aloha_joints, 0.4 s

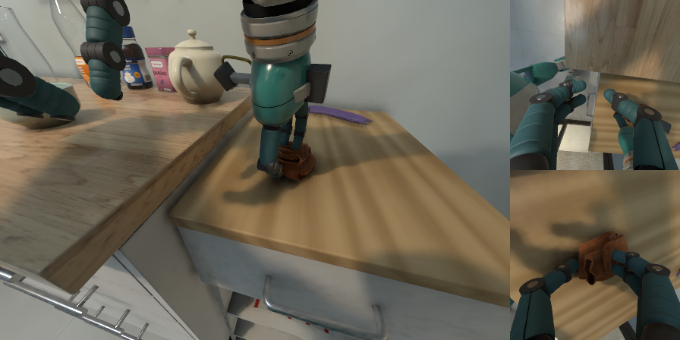R joints 88 38 -75 115 64 -99 125, 423 -68 211, 29 -18 -94, 80 -48 35, 47, tips 0 -32 145, 12 32 147, -12 31 147. L joints 100 58 -66 130 -77 91 80, 323 102 332, -1 0 -100, 97 -24 -1, 25, tips 0 22 145, 12 -21 147, -12 -21 147. Torso joints 467. Base. Camera 194 -6 351, 80 -6 -59, -7 -100 0
[1.744, 1.012, -1.160, 2.262, -1.350, 1.592, 1.394, 0.20, 0.000, 0.022, 0.145, 0.012, -0.021, 0.147, -0.012, -0.021, 0.147, 1.527, 0.667, -1.315, 2.012, 1.117, -1.735, 2.183, 0.37, 0.000, -0.032, 0.145, 0.012, 0.032, 0.147, -0.012, 0.031, 0.147, 0.467, 0.000, 0.000, 0.000]

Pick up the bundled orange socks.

[1.743, 1.012, -1.160, 2.261, -1.350, 1.592, 1.393, 0.20, 0.000, 0.021, 0.145, 0.012, -0.020, 0.146, -0.012, -0.020, 0.146, 1.517, 0.664, -1.323, 2.007, 1.102, -1.726, 2.182, 0.37, 0.000, -0.032, 0.145, 0.012, 0.032, 0.147, -0.012, 0.031, 0.147, 0.467, 0.000, 0.000, 0.000]
